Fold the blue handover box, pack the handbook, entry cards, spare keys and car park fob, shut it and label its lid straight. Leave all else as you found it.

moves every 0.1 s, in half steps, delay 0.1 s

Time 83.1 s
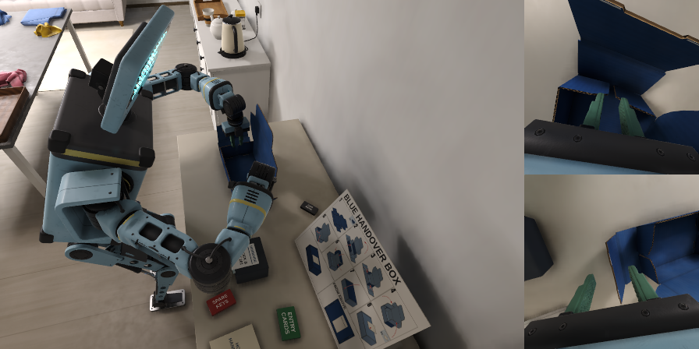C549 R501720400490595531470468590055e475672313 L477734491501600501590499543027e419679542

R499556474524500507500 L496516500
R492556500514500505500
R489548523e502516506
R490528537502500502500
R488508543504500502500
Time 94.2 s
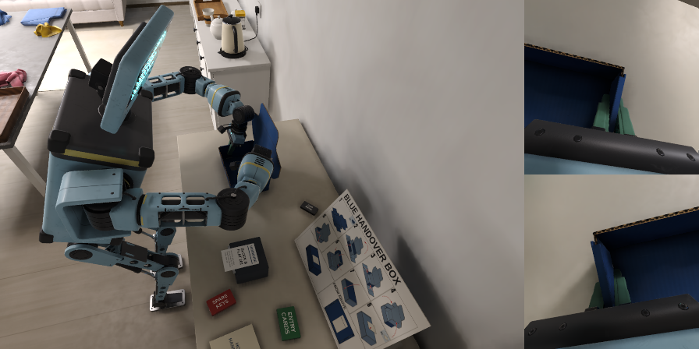C549 R487748432469595490467500594009e485680365 L467744488467594489468499595009e424681538

L496526502
L496532502
L496538502
L496540502498500502500
L496540502
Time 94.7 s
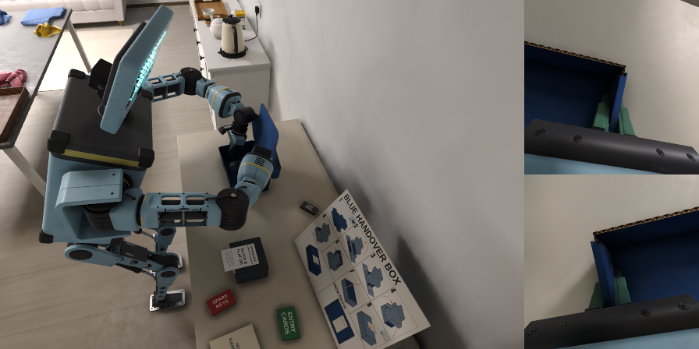C549 R487748432469595490467500594009e485680365 L467746488465593489468499595010e424682537

L496536502
L496532502
R496514494
R496516496494502510507 L496530502498498502507
R496518496
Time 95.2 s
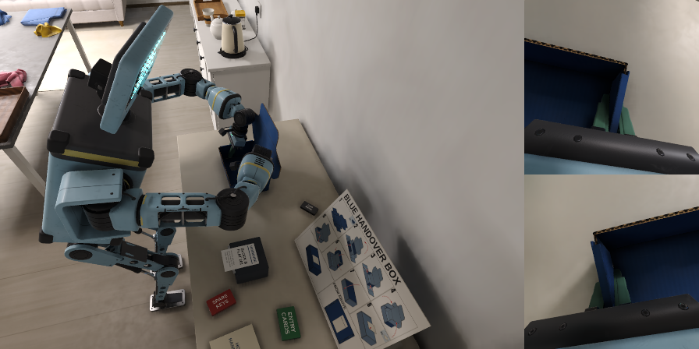C549 R487748432469595490467500595009e485680365 L467747488465593489468499595010e424683537

R496518496496500510500
hold
L492520502
hold
R496520494 L492520502
R496522494 L492524502
R496524496
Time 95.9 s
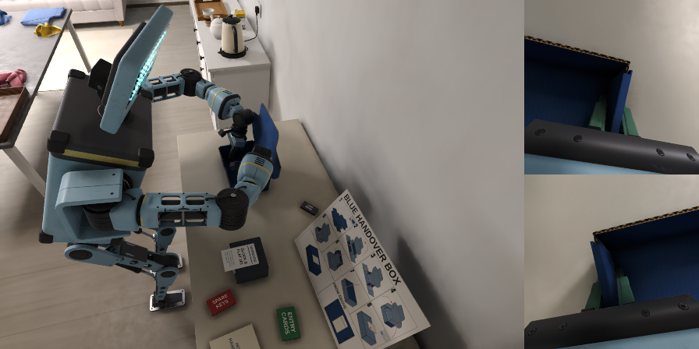C549 R487748432469594489468500595016e485680365 L468749488468594489468500595017e424683537

R496526496 L490526502
R496524496496500510516 L490524502496500510516
R496520494 L490520502
R496516496 L490516500
R496508496 L492510500
